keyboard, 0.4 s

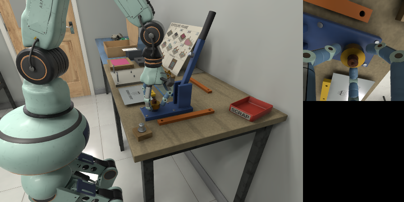R 1 326 581, -1 100 1, -99 -1 -11, 51, tips 0 -34 147, 29 17 147, -29 17 146. Base. Camera 374, -1 48 88, 100 3 0

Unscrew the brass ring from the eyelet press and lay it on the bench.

> x10 thumb 0 6 0 index -4 -3 0 middle 4 -2 1
